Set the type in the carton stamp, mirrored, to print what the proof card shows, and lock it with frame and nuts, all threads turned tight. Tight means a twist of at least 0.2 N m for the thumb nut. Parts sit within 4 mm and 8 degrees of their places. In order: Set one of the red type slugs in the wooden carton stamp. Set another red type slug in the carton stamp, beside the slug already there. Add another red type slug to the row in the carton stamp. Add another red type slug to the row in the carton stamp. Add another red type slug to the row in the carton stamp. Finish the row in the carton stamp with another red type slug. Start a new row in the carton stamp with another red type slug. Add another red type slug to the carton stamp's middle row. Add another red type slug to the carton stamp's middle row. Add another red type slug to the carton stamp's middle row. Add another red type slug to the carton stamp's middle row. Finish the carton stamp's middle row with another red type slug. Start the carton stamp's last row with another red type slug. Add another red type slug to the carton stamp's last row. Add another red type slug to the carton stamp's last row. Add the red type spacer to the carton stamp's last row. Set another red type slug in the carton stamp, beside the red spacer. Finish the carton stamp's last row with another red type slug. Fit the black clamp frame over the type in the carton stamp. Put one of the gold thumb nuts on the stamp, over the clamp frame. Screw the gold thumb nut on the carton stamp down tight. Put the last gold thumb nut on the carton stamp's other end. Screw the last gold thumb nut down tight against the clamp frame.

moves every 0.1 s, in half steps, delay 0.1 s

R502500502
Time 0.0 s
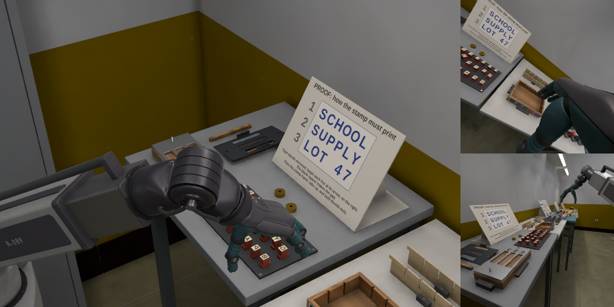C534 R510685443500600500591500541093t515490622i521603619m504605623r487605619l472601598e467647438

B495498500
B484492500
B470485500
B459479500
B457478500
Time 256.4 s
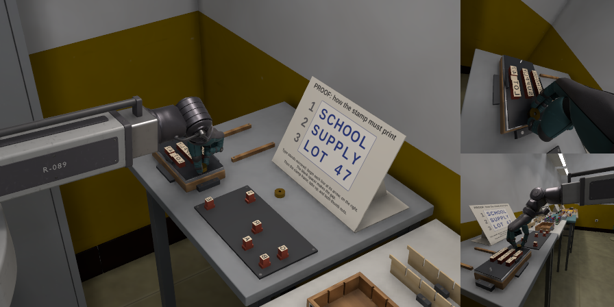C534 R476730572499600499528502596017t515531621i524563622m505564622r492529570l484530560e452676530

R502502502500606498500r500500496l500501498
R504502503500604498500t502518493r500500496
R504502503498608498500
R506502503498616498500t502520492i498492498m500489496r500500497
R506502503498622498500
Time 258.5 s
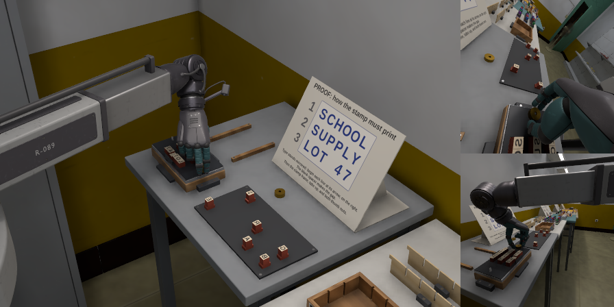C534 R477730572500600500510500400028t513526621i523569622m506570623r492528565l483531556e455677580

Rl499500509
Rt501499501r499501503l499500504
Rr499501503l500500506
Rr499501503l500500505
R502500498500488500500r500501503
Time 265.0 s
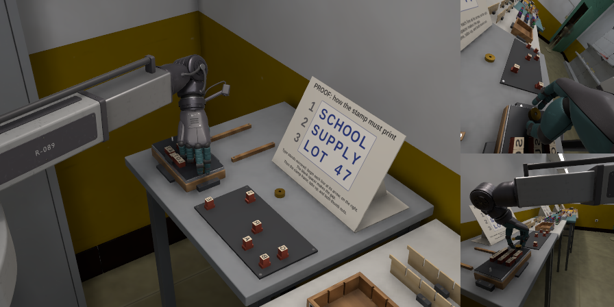C534 R477730572500600500510500400032t515524622i523571623m506571623r491530574l482531566e455677580

Rr500501503l500501502
R500500498500498500500l500500502
R500500498500460500500r500500502l500500503
R502500498502412500500r500500501
R500498498502384500500
R498498500500376498500
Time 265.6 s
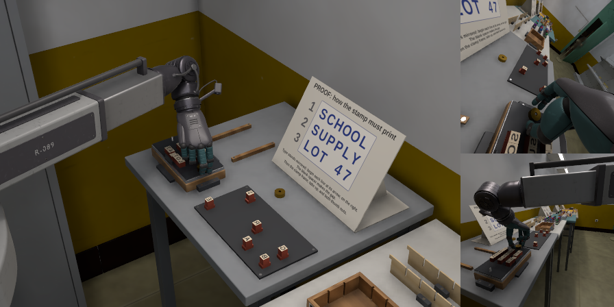C534 R478730572499600500538500408032t515524622i523571623m506571623r491531578l482532570e448677577

R498500500500376498500
R500500500502376498500
R500500498502374498500
R498498498504374499500
R498498498504382499500
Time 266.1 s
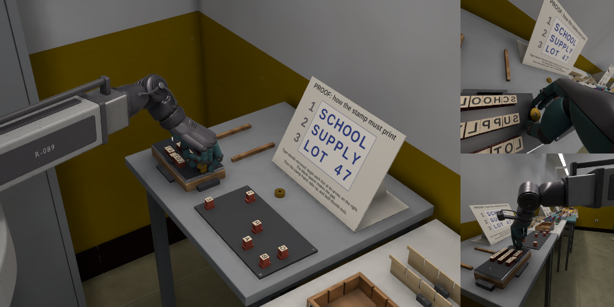C534 R477730572499600498600501505032t515524622i524571623m506571623r491531578l482532570e434676546

R500498498504390499500
R503498496504394499500
R505496497504396501500
R505496497504394501500
R502498498504388501500
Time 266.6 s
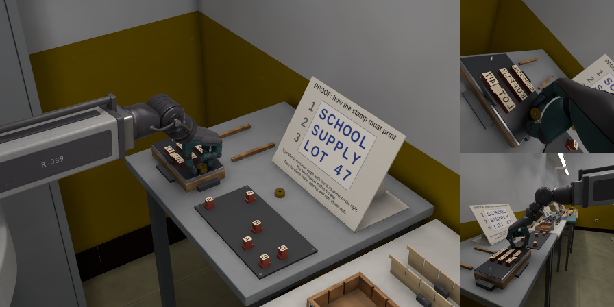C534 R476730572500600498559501581032t515524622i523571623m506571623r491531578l482532570e444676533

R503498496504380501500
R505498497502376502500
R507498497502374502500
R504498499502374502500
R504498499500376502500t500501500i500498500m500499500
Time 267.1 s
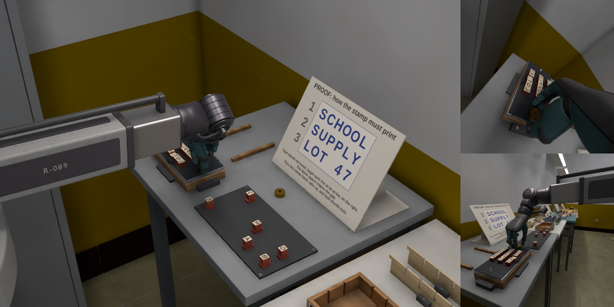C534 R476730571502600499458501591032t515524622i524571623m506571623r491531578l482532570e469676535

R504500499500376502500t500504500i500495500m500496500
R506500499497384504500t500504500i500495500m500496500
R504498499497424504500t500504500i500494500m500496500
R502498500t500504500m500496500
R502500498m500496500
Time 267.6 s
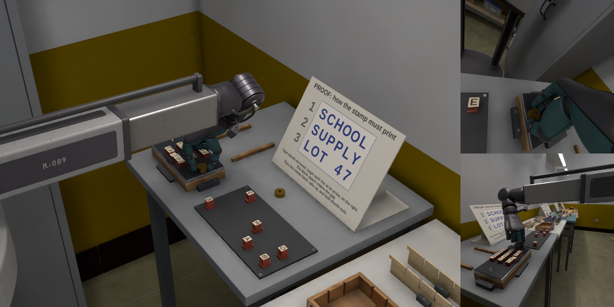C534 R477730571501600500401500516023t515528622i524565623m506567623r491531578l482532570e484677556

R502502498500508500500t500503499i500497499m500498499
R502502500500548500500t501511496i499493498m500495497r500499497l501500498
R500500500500594500500t502518493i498490497m500491496r500499496l502499496
R500500498500620502500t502519493i498490497m500490496r500499496
R500500500502624500500t502521492i498487497m499488496r500499496l502499496
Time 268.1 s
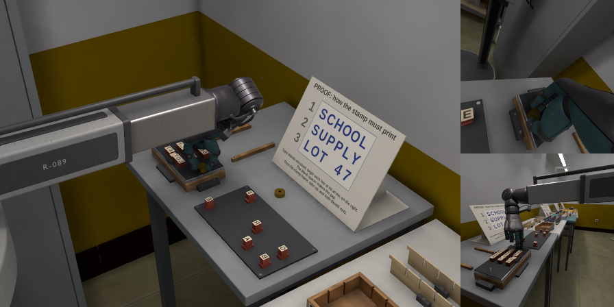C534 R476730571501600499416501555018t515531621i524563622m506565622r492530576l483531567e479677544

R500500500502624500500t503522491r500499496l501499496
R500500502502626500500r500499496l501499496
R502500502500626500500t503521492i498489497m500490496r500499496l501500496
R502502502500624498500t503518493i498491497m500492496r500499496l501500497
R502502500500616498500t503516494i498492498m500493497r500499496l501500497
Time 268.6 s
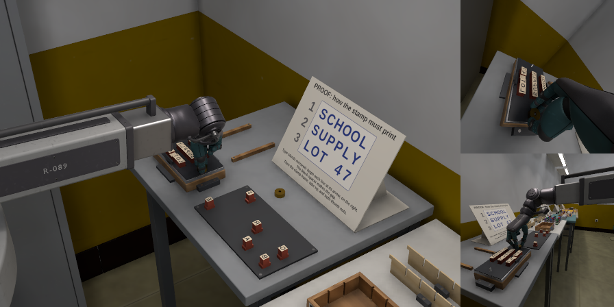C534 R476730572499600499502501600017t515531621i524562623m506564622r492529571l484530562e459677531

R502502500500608498500t503514495i499493498m500494498r500499496l500500498
R504502501498604498500r500500496
R504502503498604498500l500501499
R504502503498606498500t502514495i498491498m500492497r500500497l500501499
R504502501498614498500t502516495r500500497
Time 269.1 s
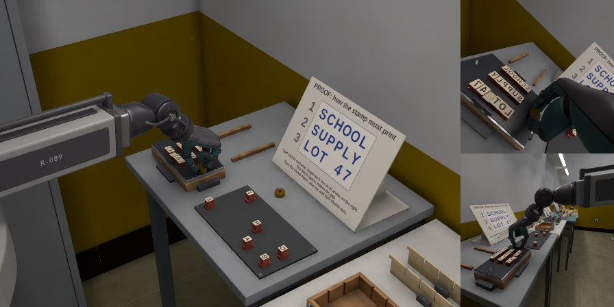C534 R476730572498600500585501553018t515531621i525562623m506565622r492528566l483530558e438676537

R506502501496620497500t503516494m500492497
R506502499496624499500r500501498
R506502499496626499500t503516495r500501498
R506500499496626499500
R504500499496624501500
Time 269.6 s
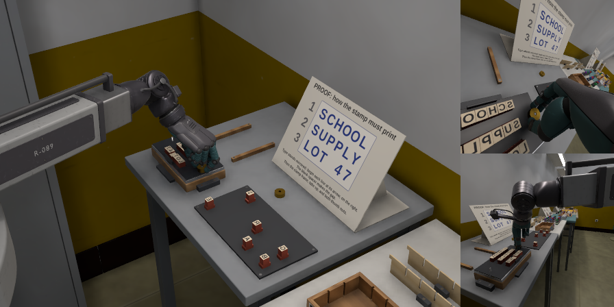C534 R477730572500600501587501451018t515530621i524562623m506564622r492529564l483531556e436677562

R504500499498624502500
R504500499498610502500t503510497i499495499m500496499
R502500498497566504500t501502500i500499500m500499500r500500499
Rt501499500i500501500m500500499r500500501
Rt502499500m500500499r499500500
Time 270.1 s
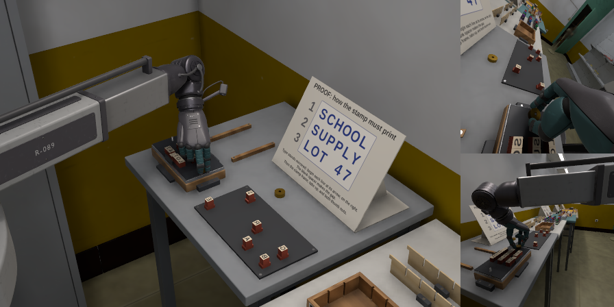C534 R477730572501600501511500401019t513530621i524562623m506566623r492529564l483531556e454677580

R502500500t502499500i500501500r500500499
Rt501499500i500502500m500501500r500500499
Rt501496500i500505500m500503500
Ri500511500m500505500r500500503l500499504
Ri499506499r499501507l500499507
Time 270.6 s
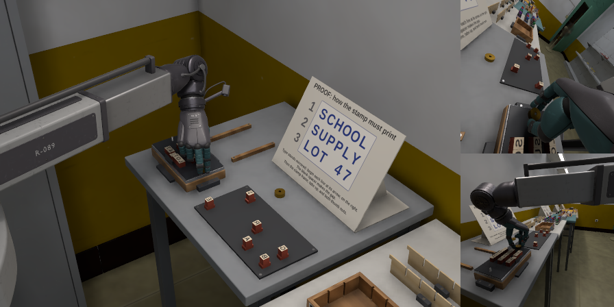C534 R477730572500600500510500400024t514527622i524565623m506568622r492529565l483531557e455677580

Ri499503500m500502501r499501505l500500506
Rr499500503l500501505
Rr500501503l500502508
Rr500501503
Rr500501503l500501506
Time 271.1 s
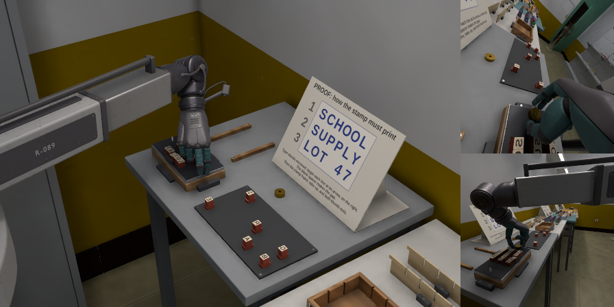C534 R477730572500600500510500400032t515524622i523571623m507572623r492530572l482531565e455677580

Rr500501503l500501502
R502500498500486500500t500499500l500501502
R500498498500442500500
R498498498500400498500
R498498498500380498500
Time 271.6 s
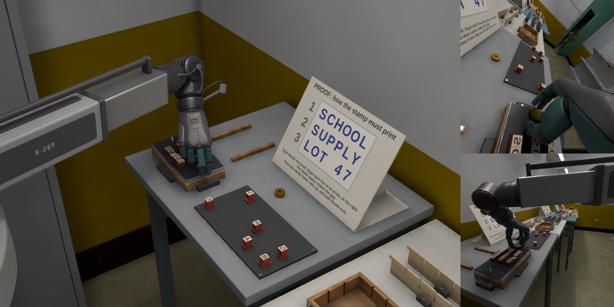C534 R477730572499600500536500407033t515524622i523571623m506572623r492531578l482532570e446677575

R500500500502376498500
R502500498502376498500
R500500498502376498500
R500498498502376498500
R500498498502392498500t500502501i500496500m500497500
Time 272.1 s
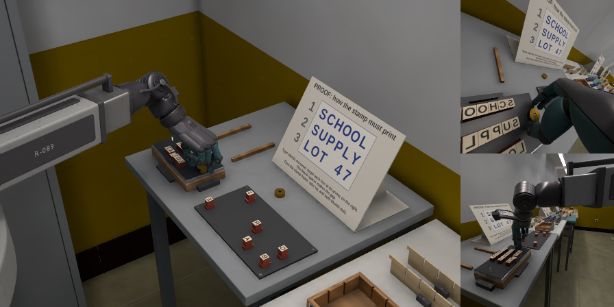C534 R477730572499600499598501480033t515524622i523571623m506572623r492531578l482532570e434676555

R502498498502434498500t500505500i500493500m500494500
Rt500506500i500493500
Rt500505500i500494500m500494500
Rt501500500i500498500m500497500
Rt501509497i500494499m500495498r500499499l501500499
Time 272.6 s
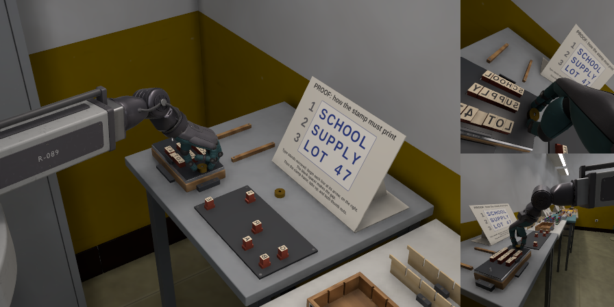C534 R477730572500600499595500531022t515528622i523564623m506565623r492531578l482532570e435676542

R502502498502516500500t502521492i499489497m499491495r500499496l501499496
R502502498500560500500t503527489i498486496m499487494l502499496
R502500500500602500500m499489495r500499496l502499496
R504500501498620500500t505527488i497485495m499486494r500499496l502500496
R504500499498624500500t508526489i497486496r500499496l501499496
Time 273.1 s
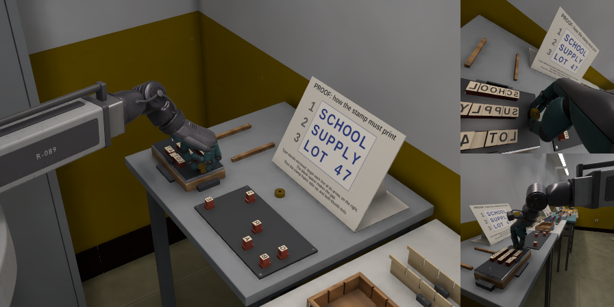C534 R477730572500600500600500492017t512531621i524561623m506564622r492530574l483531566e433676551

R505498497498624502500i497488496m500486494r500499496l501499496
R503498496498626502500t512524490i498490497r500499496l500499496
R502500498498626502500t515522492i498492498m500488496r500499496
R500498498497610504500t514519494i498494499m499488496r500499496l500500498
R499498496497564504500t510516495i498496499m499488496r500499496l500501498
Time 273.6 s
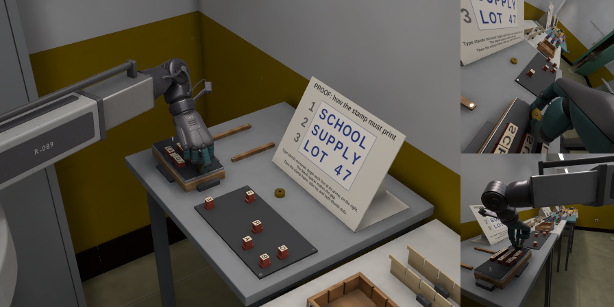C534 R478730572501600501537500407015t511532621i524558622m507566623r492529569l483530559e448677576

Rt501507498i499498500m499489496r500500496
R492500499500504502500t495498501i500503501m499492497
Rt494494501i501505501m499494497
Rt494494501i501506501m499495498r499501498l501500501
R494500499t496497501i500502501m499496499r500501499
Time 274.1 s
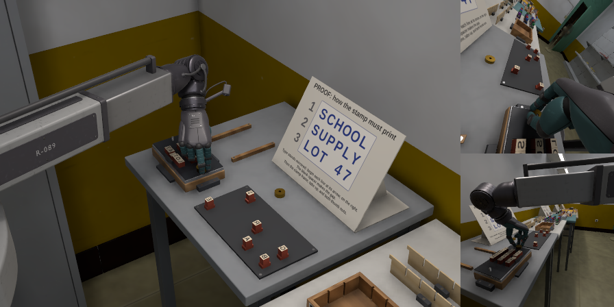C534 R478730572501600500509500400010t521537620i523558622m507566623r492528565l483531557e455677580

Rt499501500i499498499m500499500r500500501l500500501
Rt500503500i499496499m501500500r500499500l499500500
Rt499501500i500497500m500501500l500500499
Ri500498500m500501500l500500499
Rt498499500m500501500l501500500
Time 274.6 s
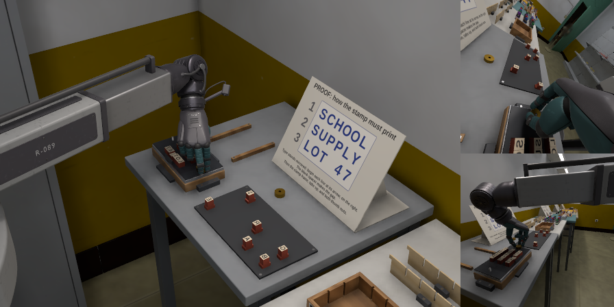C534 R477730572501600500509500400013t523536620i524561623m507568624r492528565l483531556e455677580

Rt498496500i499501500m500503500
Rt495489501i500511501m500506499r500501505l500500502
Rt492485501i500513500m499505499r500501506l500500509
Rt492487501i499510499m499502499r500500506l500500507
Rt496496501i500502499m499498500r499502508l499501507
Rt499501501r499502505l500501503
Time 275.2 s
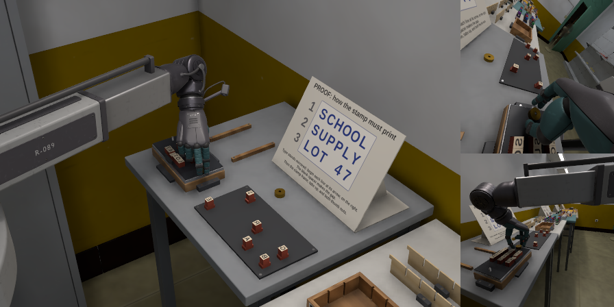C534 R477730572500600500509500400036t516523621i524573624m507574623r492529571l483531563e455677580

Rr499502504l500501502
Rr500501502l500501505
hold
R502498498l500501502
R502498498500488500500l500500502
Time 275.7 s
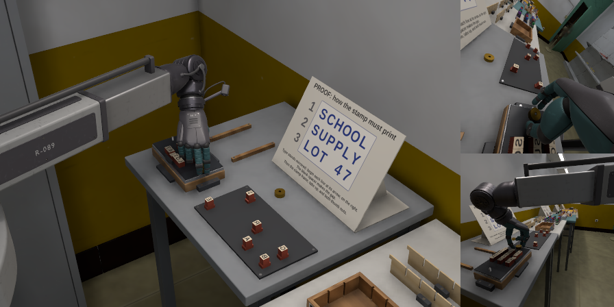C534 R477730572500600500510500400033t515524622i524572623m506572623r491531578l482532569e455677580

R502500498500452500500
R500500500502416500500
R500500500502400500500
R500500498500396498500
R500500498500396498500
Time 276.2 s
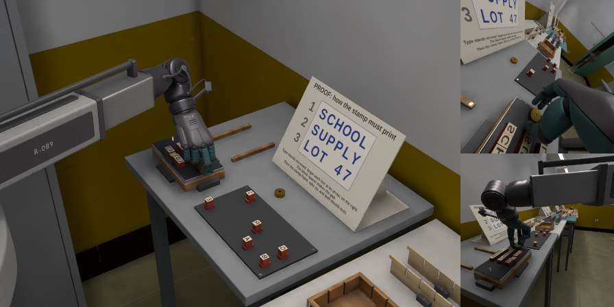C534 R477730572499600500556501417033t515523622i524572623m506572623r491531578l482532570e444676573

R500500498500408498500t500502500i500499500m500497500
R502500498502444498500t500506500i500496500m500495500
R502500498502478498500t500505500i500492500m500495500
Rt500505500i500491500m500495500
Rt500499500i500496500m500495500
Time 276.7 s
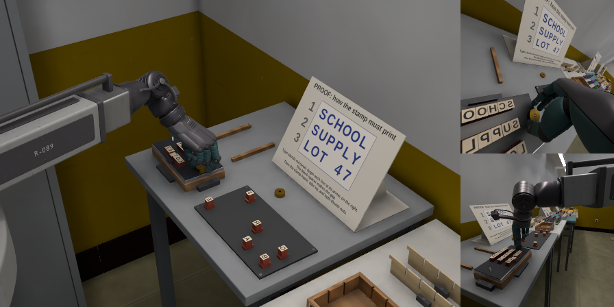C534 R477730572500600500594500466026t515526622i524568623m506567623r491531578l482532570e435676559

R502500498500502500500t500502500m500499500
R502502498500514500500t501513496i499496499m500495498r500500498l501500499
R502502500500550500500t502524491i498490497m500490495r500499496l501499497
R504500501500584502500t502519493i499493498m500492496l502499496
R506500499500602502500t503519493i499493498m499490496r500499496l502499496
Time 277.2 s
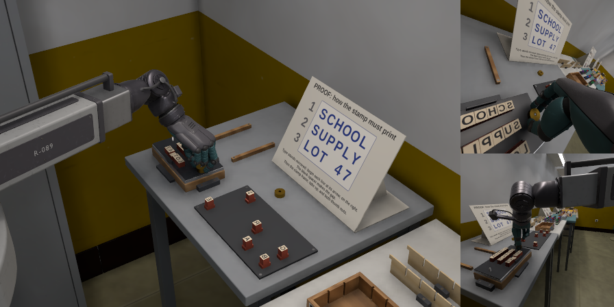C534 R477730572500600500588500452018t514529622i523562623m507564623r492531577l482532569e435677562

R505498497500604502500t505521492i499493498m499487495r500499496l502500496
R501498496498604502500t507524490i498492497m498484493r500499496l501499496
R500498498498592502500t510527489i498491497m499482492r500499496l501499496
R500498498498554502500t509525489r500499496l501500496
Ri498493498m498480491r500499496
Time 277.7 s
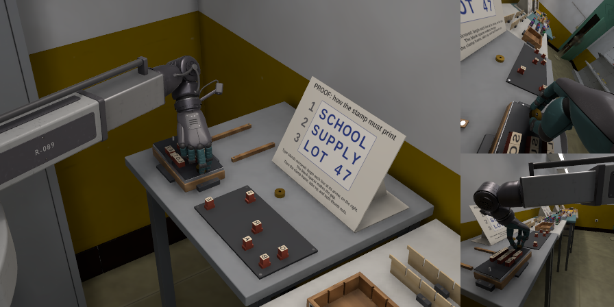C534 R478730572501600500518500402015t512532621i524558621m507567623r492529571l484530562e453677579

Rt507524490i498493498m497478490r500499496
Rt502519492r500499496l500500498
Rt501513495i499496499m500485494r500500498l500500499
Rt500503499i500499500m500497499r500500501l500500501
Rt500500499i500501500m500501500
Rt500500499
